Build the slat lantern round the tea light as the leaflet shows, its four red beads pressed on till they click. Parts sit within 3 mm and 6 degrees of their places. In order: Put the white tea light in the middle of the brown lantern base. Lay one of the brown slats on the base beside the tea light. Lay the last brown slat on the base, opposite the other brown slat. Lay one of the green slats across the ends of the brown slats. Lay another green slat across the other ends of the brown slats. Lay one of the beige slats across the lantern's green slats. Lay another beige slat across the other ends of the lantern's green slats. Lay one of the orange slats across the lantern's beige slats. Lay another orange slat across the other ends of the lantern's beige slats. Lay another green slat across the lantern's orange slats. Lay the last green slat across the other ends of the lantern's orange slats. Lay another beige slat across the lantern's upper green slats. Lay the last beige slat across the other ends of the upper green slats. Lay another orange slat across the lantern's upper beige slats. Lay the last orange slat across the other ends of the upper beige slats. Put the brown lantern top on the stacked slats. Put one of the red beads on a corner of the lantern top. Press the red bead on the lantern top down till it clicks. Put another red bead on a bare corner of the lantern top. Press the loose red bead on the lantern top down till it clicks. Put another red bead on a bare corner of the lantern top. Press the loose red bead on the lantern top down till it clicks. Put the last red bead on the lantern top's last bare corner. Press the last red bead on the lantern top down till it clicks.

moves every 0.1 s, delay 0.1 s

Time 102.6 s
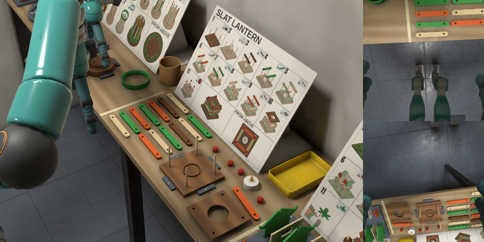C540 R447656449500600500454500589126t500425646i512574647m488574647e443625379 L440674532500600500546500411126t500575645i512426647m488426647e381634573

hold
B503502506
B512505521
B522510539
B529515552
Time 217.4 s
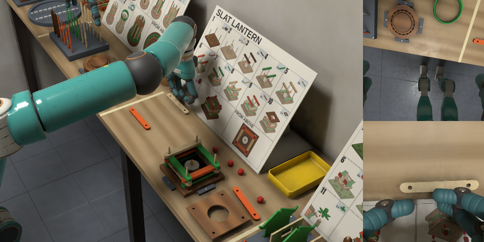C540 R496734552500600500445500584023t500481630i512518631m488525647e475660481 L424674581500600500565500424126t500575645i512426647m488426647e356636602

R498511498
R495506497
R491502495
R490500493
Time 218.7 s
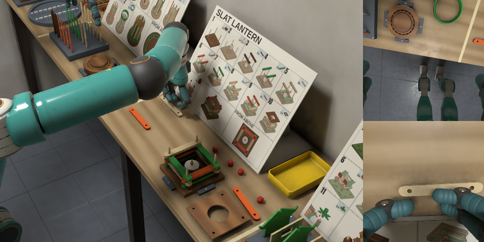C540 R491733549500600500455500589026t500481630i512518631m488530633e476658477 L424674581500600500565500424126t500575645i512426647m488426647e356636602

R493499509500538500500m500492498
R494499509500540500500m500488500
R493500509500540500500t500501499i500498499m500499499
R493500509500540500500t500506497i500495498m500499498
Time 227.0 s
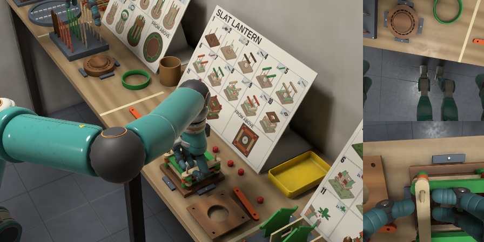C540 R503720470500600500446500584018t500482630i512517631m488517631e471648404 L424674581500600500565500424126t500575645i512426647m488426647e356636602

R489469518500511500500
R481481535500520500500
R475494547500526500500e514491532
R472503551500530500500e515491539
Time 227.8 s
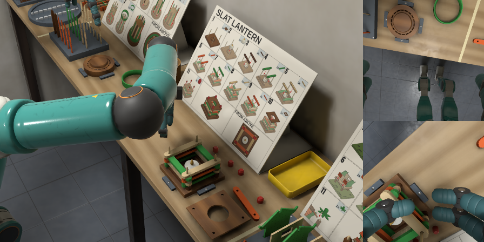C540 R481720509500600499522501598018t500482630i512517631m488517631e479644433 L424674581500600500565500424126t500575645i512426647m488426647e356636602

R472517552501531500500e505501554
R472517551501531500500e501502554
R473516551501532500500e497503554
R473516549501531499500e493505554
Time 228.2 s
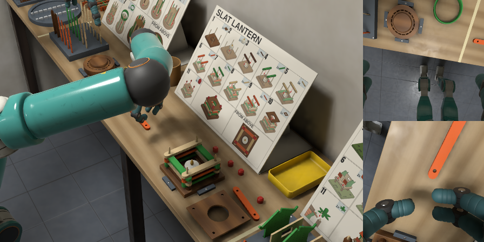C540 R468727531500600499564501577018t500482630i512517631m488517631e479645457 L424674581500600500565500424126t500575645i512426647m488426647e356636602

R476514543501527499500e491505546
R481511535501521500500e491506537
R488507523501514500500
R494504511501507500500
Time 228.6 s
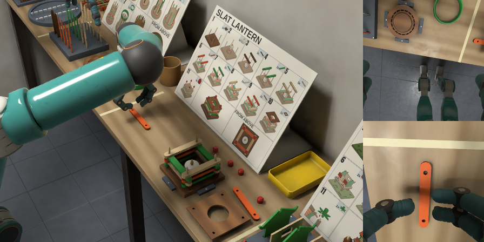C540 R460731543500600500582500558018t500482630i512517631m488517631e475647474 L424674581500600500565500424126t500575645i512426647m488426647e356636602

hold
R500500501500500500500
R500500500
R500500500500500500500
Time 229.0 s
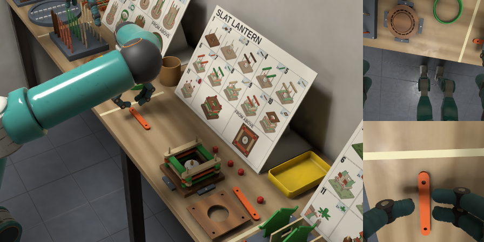C540 R460732544500600500583500556018t500482630i512517631m488517631e475647475 L424674581500600500565500424126t500575645i512426647m488426647e356636602

R500502500
R500510500
R500518500500501500500
R500519500
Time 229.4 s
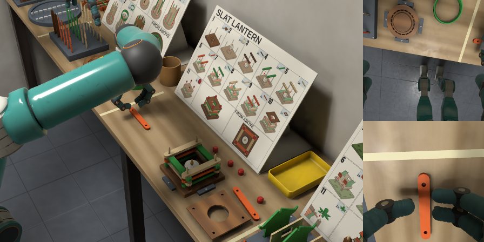C540 R460736544500600500583500555018t500482630i512517631m488517631e475650476 L424674581500600500565500424126t500575645i512426647m488426647e356636602

R500515501
R501509500
hold
hold
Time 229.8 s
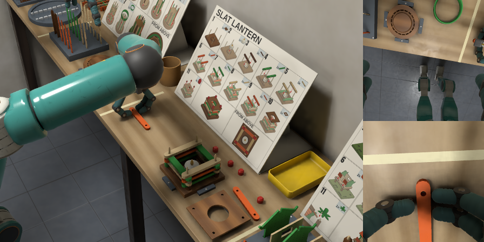C540 R460740544500600500584500555018t500482630i512517631m488517631e476652477 L424674581500600500565500424126t500575645i512426647m488426647e356636602

hold
Rt500506500i500495500m500495500
hold
Rt500506500i500495500m500495500
Rt500499500i500499500m500499500
Rt500501498i500498498m500498498
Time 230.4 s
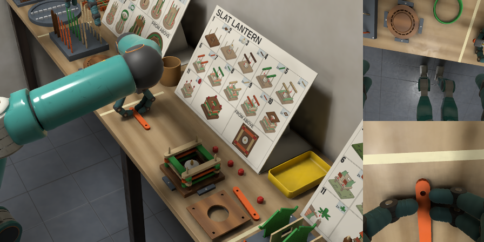C540 R460740544500600500584500555012t500485630i512514631m488514631e476652477 L424674581500600500565500424126t500575645i512426647m488426647e356636602

Rt500502497i500497498m500497498
Rt500504497
Rt500503499
hold
Rt500504499i500497499m500497499
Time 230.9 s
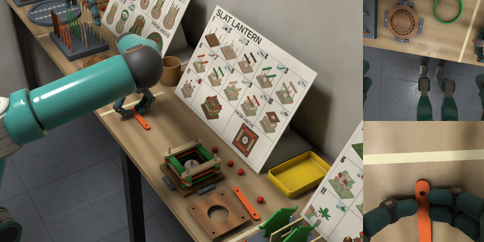C540 R460740544500600500584500555010t500486629i512513630m488513630e476652477 L424674581500600500565500424126t500575645i512426647m488426647e356636602

Rt500504498
R500499500i500496499m500496499
R500496500m500497499
R501486499i500497499
R503474497t500503499e499484492
R513469487e502481481
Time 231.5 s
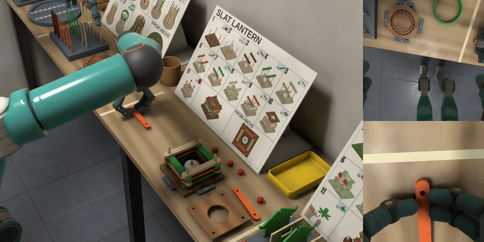C540 R460736544500600500584500555010t500486629i512513631m488513631e475648475 L424674581500600500565500424126t500575645i512426647m488426647e356636602

R527472474m500498499e507485465
R538475464i500498499e508488458
R540476461
R541476461
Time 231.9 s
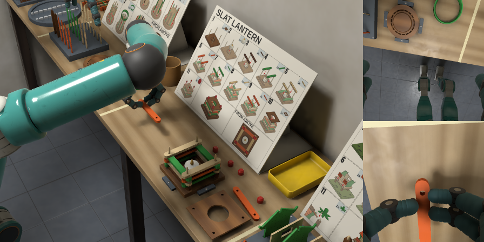C540 R476722530500600500584500555010t500486630i512513631m488513631e479643458 L424674581500600500565500424126t500575645i512426647m488426647e356636602

R541477461
R541481461
R542488460e499500466
R544495459e498501469
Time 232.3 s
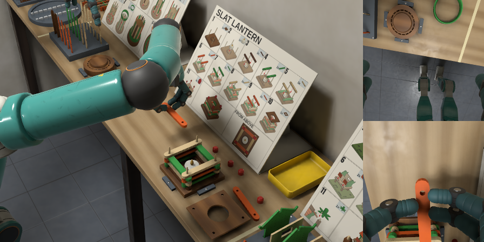C540 R492714516500600500584499555010t500486630i512513631m488513631e480642440 L424674581500600499565500424126t500575645i512426647m488426647e356636602

R544500459500500500500e498504473
R538503465e499505481
R527503475
R516501486
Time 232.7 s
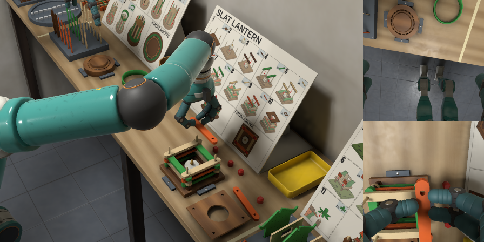C540 R510714500500600500584500555010t500486630i512513631m488513631e479644431 L424674581500600500565500424126t500575645i512426647m488426647e356636602

R506500494
R501499499
R500500500
hold
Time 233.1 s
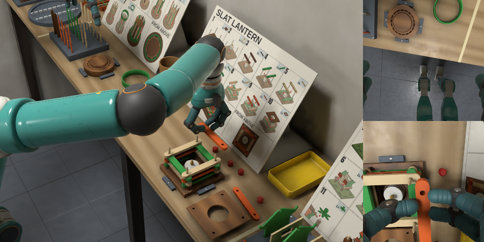C540 R513714497500600500584500555010t500486630i512513631m488513631e479644430 L424674581500600500565500424126t500575645i512426647m488426647e356636602

R495502498
R488506494500501500500
R487509493
R493509496
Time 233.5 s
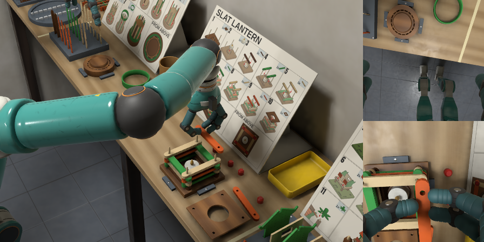C540 R509717495501600500584499554010t500486630i512513631m488513631e479645427 L424674581500600500565500424126t500575645i512426647m488426647e356636602

R499509499
R500510500
R500511500
R500513500
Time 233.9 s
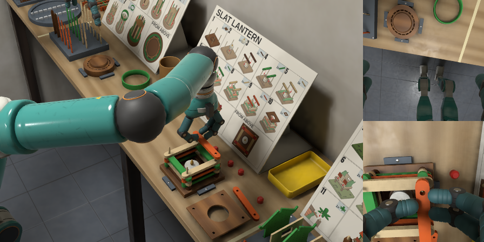C540 R509721495501600500584500554010t500486630i512513631m488513631e479646427 L424674581500600500565500424126t500575645i512426647m488426647e356636602

R500512500
hold
hold
R500500500
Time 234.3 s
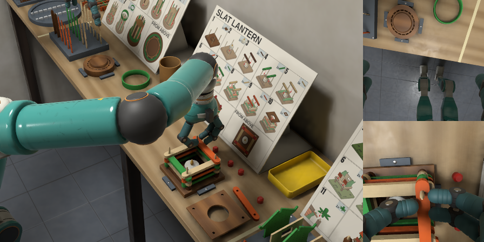C540 R509724495500600500584500554010t500486630i512513631m488513631e479647427 L424674581500600500565500424126t500575645i512426647m488426647e356636602

hold
Rt500501499i500499499m500499499
Rt500500501i500499500m500499500
Rt500498500i500502500m500502500
Rt500497500i500503500m500503500
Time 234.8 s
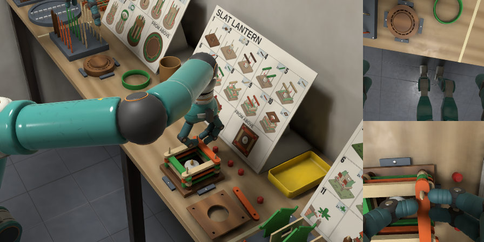C540 R509724495500600500584500554011t500485630i512513631m488513631e479647427 L424674581500600500565500424126t500575645i512426647m488426647e356636602

Rt500496500i500505500m500505500
hold
hold
Rm500501500
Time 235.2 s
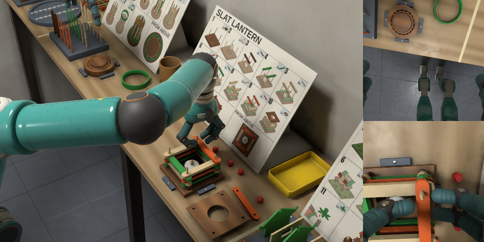C540 R509724495500600500584500554019t500481630i512518631m488518631e479647427 L424674581500600500565500424126t500575645i512426647m488426647e356636602

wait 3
R500486500
R501473498500498500500
R509473487500487500500
R518482475500476501500e495497486
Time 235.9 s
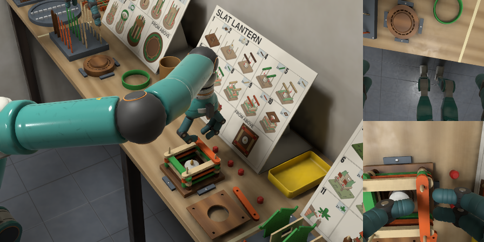C540 R510716493501600500579500561019t500481630i512518631m488518631e478646425 L424674582500600500565500424126t500575645i512426647m488426647e356636602

R524491468500468501500e494499483
R526499465500464500500e495503483
R526503463500463500500e496505485
R526504464500463500500e497505488
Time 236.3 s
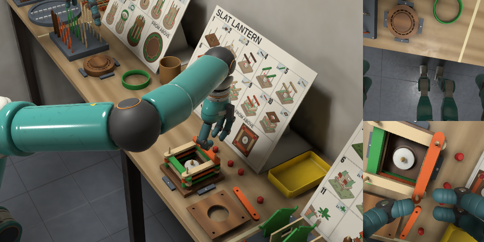C540 R522714478500600500539500592019t500481630i512518631m488518631e476646418 L424674581500600500565500424126t500575645i512426647m488426647e356636602

R524510466500463499500e498506490
R523516468500463499500
R522522470500464499500
R520525474500465499500
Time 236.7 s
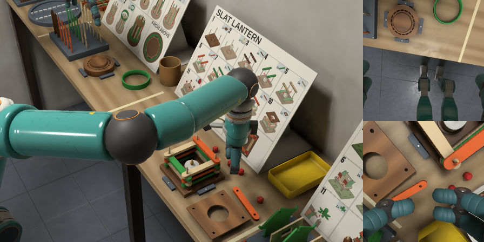C540 R531719465500600500492500600019t500481630i512518631m488518631e476650415 L424674581500600500565500424126t500575645i512426647m488426647e356636602

R515521480500472500500
R510515487500481500500
R505507494500491499500
R501502499500497499500
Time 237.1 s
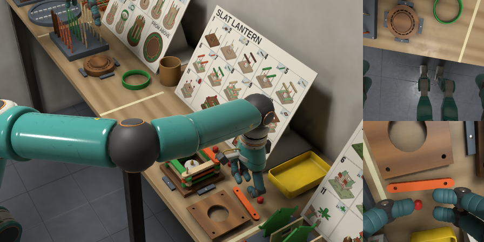C540 R537727457500600500457500590019t500481630i512518631m488518631e477653415 L424674581500600500565500424126t500575645i512426647m488426647e356636602

hold
R500500500
hold
Rt500494506i500506506m500506506
Rt500477515i500523515m500523515
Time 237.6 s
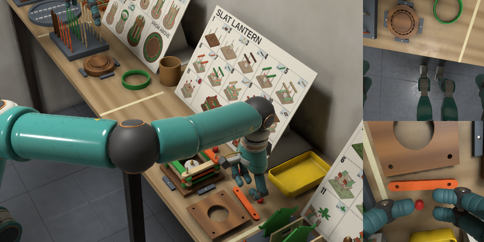C540 R537727457500600500456500590025t500479633i512521634m488520634e477653415 L424674581500600500565500424126t500575645i512426647m488426647e356636602

Rt500458517i500543517m500544517
Rt500455511i500549510m500549510
Rt500464502
Rt500480497i500518497m500518497
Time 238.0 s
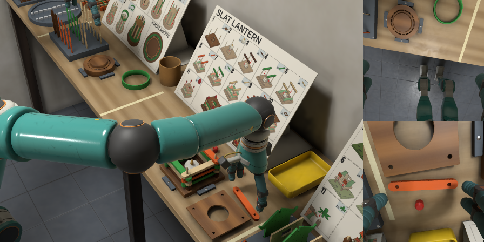C540 R537727457500600500456500590123t500430647i512571648m488570648e477653415 L424674581500600500565500424126t500575645i512426647m488426647e356636602

Rm500506498
hold
R500502500t500504500i500497500m500496500
R500509498t500505501i500497501m500497501
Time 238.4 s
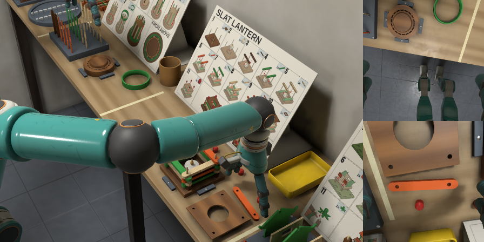C540 R537728457500600500456500590126t500428646i512572647m488571647e477653415 L424674581500600500565500424126t500575645i512426647m488426647e356636602

R500517497t500515504i500489503m500489503
R500518497t500502501i500498501m500498501
R500514499t500511502i500491502m500491502
R500511500t500495497i500502498m500502498
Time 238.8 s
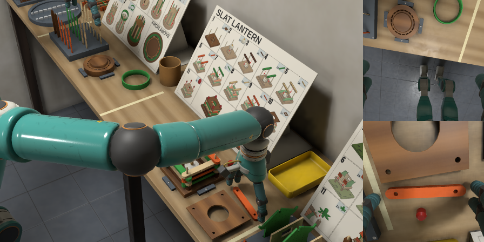C540 R537734456500600500456500590114t500435648i512566649m488566649e477655415 L424674581500600500565500424126t500575645i512426647m488426647e356636602

R500510500t500502500i500498500m500499500
R500507500t500493498i500505498m500505498
R500502500
Rt500495498
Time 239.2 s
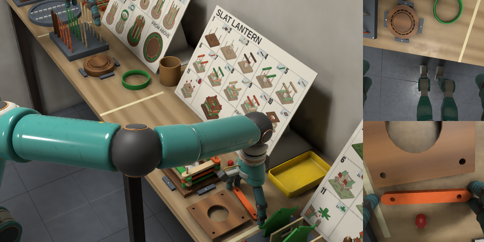C540 R537737456500600500456500590118t500433647i512567647m488567647e478656415 L424674581500600500565500424126t500575645i512426647m488426647e356636602

hold
Rt500504499i500497499m500497499
Rt500506500i500496500m500496500
Ri500496500m500496500
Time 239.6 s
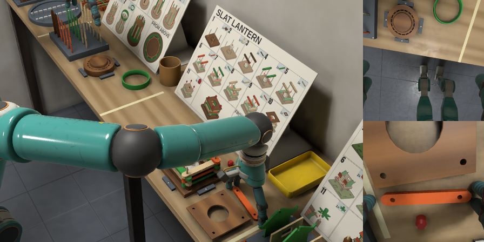C540 R537737456500600500456500590113t500434645i512565647m488565647e478656415 L424674581500600500565500424126t500575645i512426647m488426647e356636602

Rt500504500i500495500m500495500
hold
Ri500496500m500496500
Rt500503501i500496500m500496500
Ri500495500m500495500
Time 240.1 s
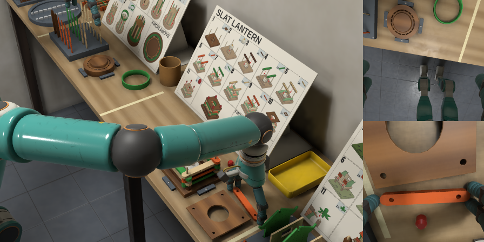C540 R537737456500600500456500590107t500436645i512561647m488560647e478656415 L424674581500600500565500424126t500575645i512426647m488426647e356636602

Rt500499501m500500499
Rt500503501i500499501m500499501
Rt500507501i500497501m500496501
Rt500511501i500494501m500493501
hold
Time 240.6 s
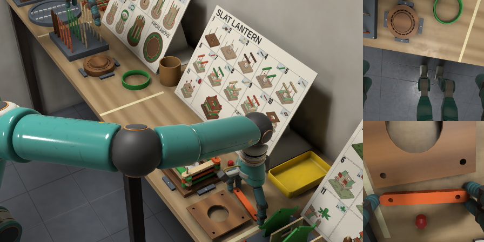C540 R537737456500600500456500590104t500437646i512559647m488559647e478656415 L424674581500600500565500424126t500575645i512426647m488426647e356636602

Rt500510501i500492501m500493501
Rt500510501m500493501
hold
Rt500510501i500492501
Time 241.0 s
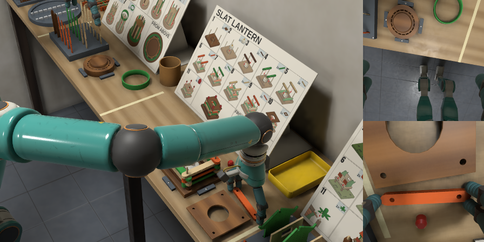C540 R537737456500600500456500590102t500439646i512558647m488558647e478656415 L424674581500600500565500424126t500575645i512426647m488426647e356636602

hold
R500497500
R500492500
R499482500e498490499
R497472501500499500500e496487497
